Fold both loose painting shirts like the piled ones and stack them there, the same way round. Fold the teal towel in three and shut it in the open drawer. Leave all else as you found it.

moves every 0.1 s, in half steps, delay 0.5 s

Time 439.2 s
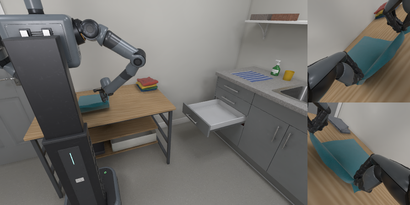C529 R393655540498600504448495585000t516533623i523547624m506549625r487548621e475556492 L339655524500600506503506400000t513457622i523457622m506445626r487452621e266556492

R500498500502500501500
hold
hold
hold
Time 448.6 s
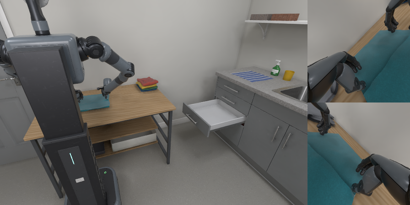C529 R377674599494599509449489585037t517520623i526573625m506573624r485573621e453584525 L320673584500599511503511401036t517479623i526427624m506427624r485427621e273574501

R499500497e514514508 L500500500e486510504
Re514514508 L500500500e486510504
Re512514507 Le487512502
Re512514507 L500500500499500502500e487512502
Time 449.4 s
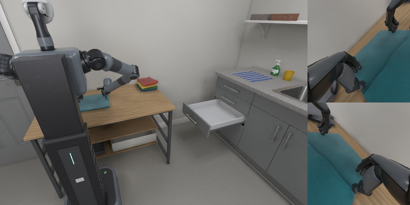C529 R377674599494599509449489585037t517520623i526573625m506573624r485573621e461590529 L320673584501599511503511401036t517479623i526427624m506427624r485427621e265579503

Re506512506 Le493508501
Re504510505 Le494508499
R500502500e504508502 Le496508500
Re504508502 L500502500e497506501
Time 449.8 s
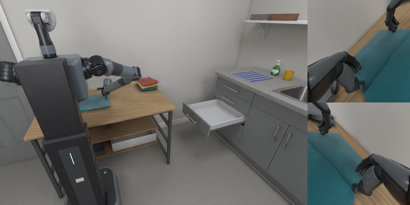C529 R377674599494599509448489585037t517520623i526573625m506573624r485573621e463594530 L320674584500599510503510401036t517479623i526427624m506427624r485427621e262582503

Le497504501
L500502500
R498500499e502504501 Le498504499
Re500508500
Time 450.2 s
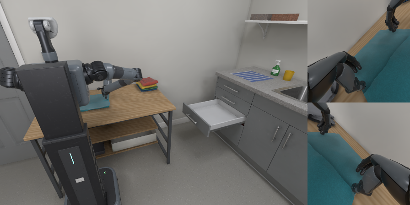C529 R377674599494599509448489585037t517520623i526573625m506573624r485573621e465596531 L320673584500599510503510401036t517479623i526427624m506427624r485427621e260584503

hold
hold
R503500499
hold
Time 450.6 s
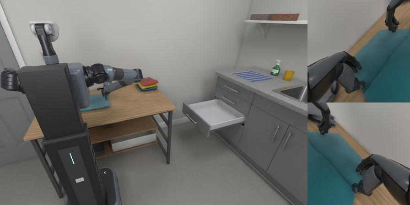C529 R377674599494599509448489585037t517520623i526573625m506573624r485573621e466597531 L320674584500599510503510401036t517479623i526427624m506427624r485427621e260585503

R500500500
R499500502t500501500i500498500m500499500r500499500 L500500500t500499500m500501500r500502500
R495492513498500499500t500503500r500495500 L497492514t500498500
R489482528496500495500t501512498i500494499m500497499 L492484532497500501500t501489498i500505499m500503499r500502500
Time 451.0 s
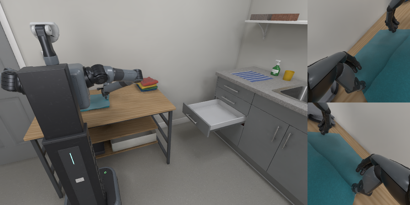C529 R377674599494599509448489585037t517520623i526573625m506573624r485573621e466598531 L320674584500599510503510401036t517479623i526427624m506427624r485427621e260585503

R485478544496500495500t500502500i500499500m500498500r500499500 L487480550496502500500t500498500i500502500m500502500
R483480552495500497500t500507499i500495499m500497500r500497500 L484480560494502499500t501492499i500504500m500503500
R482486559493500496500t499496501i500501501m500500501r500502500 L483486566493500501500t500504501i500498501m500500501e534476530
R482492563493500496500 L481492569493500501500i500499501e543480534
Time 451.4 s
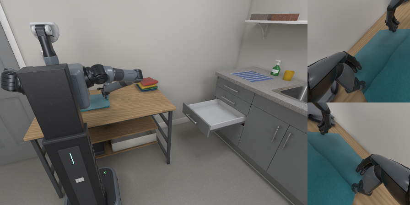C529 R377674599494599509448489585035t517521623i526572625m506573624r485572621e466598531 L320674584500599510503510401035t517479623i526427624m506428624r485428621e260586503

R482498563495500497500 L481500569493500501500
R483500561495500497500i500501500 L482502568496500500500
R487504554496500495500t500499500 L486506560497500501500
R487506545e459498526 L485506549497500501500
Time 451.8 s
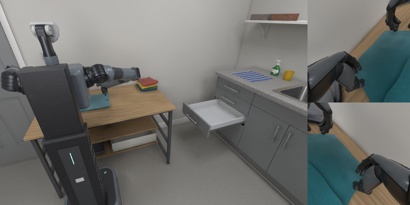C529 R374670609497600505448494585025t517528623i525568624m506570624r486568621e461596537 L317669595500600506502506400025t517472623i526431624m506430624r485429621e263582506

R490504527 L491504529
R497500510500500500500
L502500501
hold
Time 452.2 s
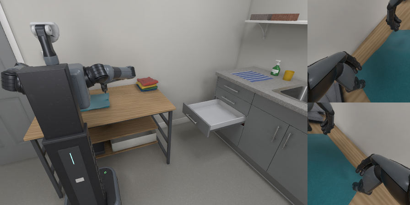C529 R370670622499600500448499585030t517524623i526570625m506571625r485571621e451596545 L313669610500600501502501400031t517476623i526429625m506430625r485429621e272580513

hold
R501506507 L497506505
R500512516 L497512510
R498518521502500501500 L498518512
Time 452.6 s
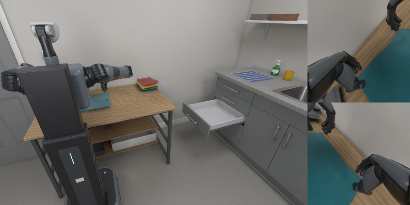C529 R368671628500600500448501585031t516523623i526570625m506571625r485571621e445595548 L311670615500600500502500400031t517477623i526429625m506430625r485429621e278582516

R495520522 L497522514503500499500
R497524514502500501500 L497526510
R498526508 L498528504
R501526503 L499524502502500501500e514514503
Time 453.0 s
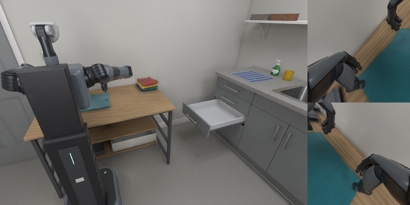C529 R368672628500600500448500585031t516523623i526570625m506571625r485571621e444596548 L311671616500600500502500400031t517477623i526429625m506430625r485429621e279582517

R500522500502500501500 L500520500
R501516498 L500512500
R502506501 L501512498
hold
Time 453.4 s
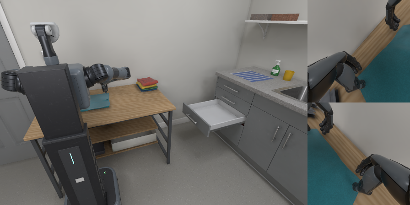C529 R368676632500600501448499585031t516523623i526570625m506571625r485571621e440598550 L311676618501600501502501400031t517477623i526429625m506430625r485429621e282587517

hold
R502504501t500500501i500497500m500498500r500499500 Lt500499501i500503500m500502500r500502500
R503504499t500504501i499494500m500495500r500495500 L501510498t500495501i499507500m500506500r500505500
R501506498t500504500m500495500 L500510496t500495500r500505500
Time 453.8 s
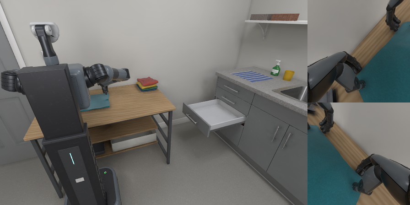C529 R368680632499600501448498585030t516524623i526570625m506571625r485571621e439601549 L311678619500600502502502400031t517477623i526429625m506430625r485429621e284589518

R501506498t500505500i499494500m500495500r500495500 Lt501494500i499507500m500506500r500505500
R503506499t500506500i499494500m500495500r500495500 L499510497t501493500i499507500m500506500r500505500
R503506499i499494500m500495500r500495500 L499510497i499507500m500506500r500505500
R503508499t500506500i499493500m500494500r500495500 L499510497t501493499i499508499m500506499r500505500
R503508499t500506500i499493500m500494500r500495500 L497510496t501492499i499508499m500506499r500506500
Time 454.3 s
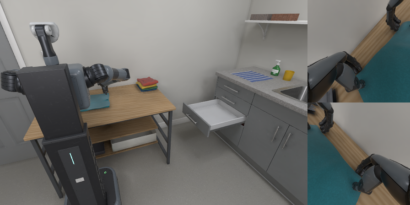C529 R368680632499600501448498585026t517525624i525568625m506569625r485569621e439601549 L311678618500600502502502400027t516476624i525432625m506432625r485431621e284589518

R504508497t500507499i499492499m500494499r500495500 Li499507499m500505500r500506500
Rt501508500i499492499m500494500r500495500 L496510498t501494499i499506499m500504500r501506500
Rt501507499i499492498m500495500r500495500 Lt501499500i499506499m500505500r501506500
Rt501503499m500494500r500495500 Li500502500m500505500r501506500
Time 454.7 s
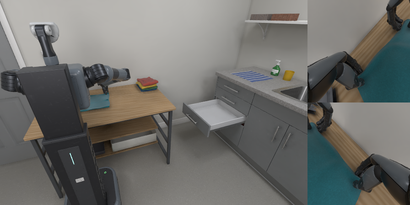C529 R368680631499600501448498585015t516530624i525561625m506562625r486562621e440601549 L311678617500600502502502400014t516471624i525441626m506440625r486438621e283589517

R500510500i500497499m500493499r500495500 Li500502499m500505500r501506499
Rt501513497i499494498m500496498r501494500 Lt501489497i499508497m500503498
Rt503530489i499485494m500494495 Lt503473490i499517493m500507496
Rt506543479i498477489m500490493 Lt506460480i498525488m500511493
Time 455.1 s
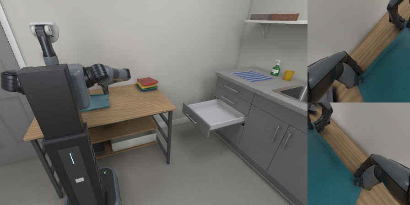C529 R369680631499600502448498585004t516534625i524554626m506555625r487556621e441601548 L311678617500600502502502400004t516466624i524447625m506446625r487445621e282589517

Rt507545475i498474486m500486492 Lt507458477i498527486m500512492
Lt507458477
R503508499 L498508499i498527486m500512493
R499496497 L502498496
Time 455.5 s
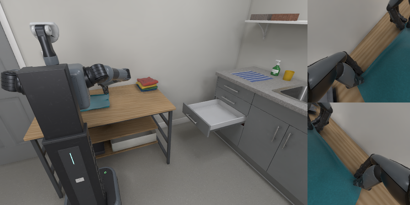C529 R368680631499600502448498585002t517533625i524552625m506552626r487551621e440601548 L311678617500600502502502400003t516467624i524447626m506449626r487452621e282589517

R497484494500500500500 L506486492502500501500m500513493
R498470490502500501500 L507472488
R504460484504500502500 L509460482503500499500i498528485
R505458478504500502500 L510458478503500499500
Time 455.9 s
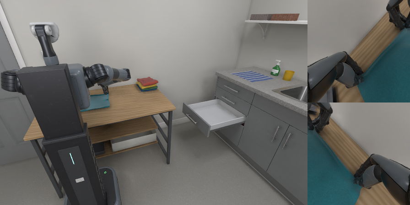C529 R368680631499600502448498585000t517538624i524551625m506553625r487547621e440601548 L311678617500600502502502400000t516464623i524448625m506449624r487453621e282589517

R507462474 L509460475503500499500
R506468476502500501500 L506468476
R504474480 L505476478502500501500
R503486486 L503484486e489480494
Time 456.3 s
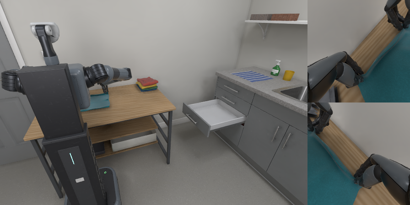C529 R368675629499600502448497585000t516538624i524551625m506553625r487547621e443600548 L312675615500600503502503400000t516464623i524447626m506449625r487453621e279586516

Le501488503
hold
L500504500498500499500
hold
